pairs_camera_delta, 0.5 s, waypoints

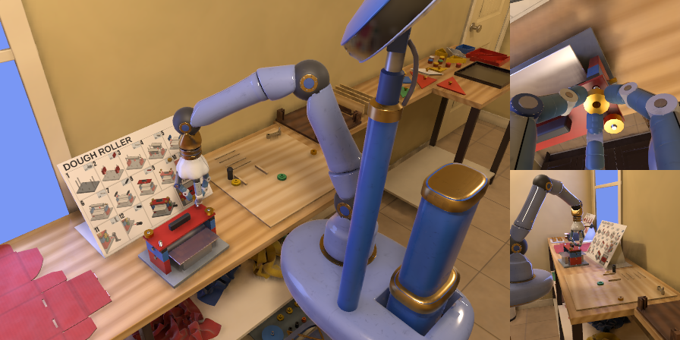R -173 79 1204, 0 81 58, 99 8 -12, 20, tips 0 -17 146, 16 10 146, -15 9 146. Base. Camera 909, -1 -82 -58

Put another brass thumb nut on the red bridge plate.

position x=+1 y=+4 z=+4 grip=-15 thumb thumb_x=+0 thumb_y=+6 thumb_z=-3 index index_x=-10 index_y=-6 index_z=-5 middle middle_x=+8 middle_y=-3 middle_z=-4
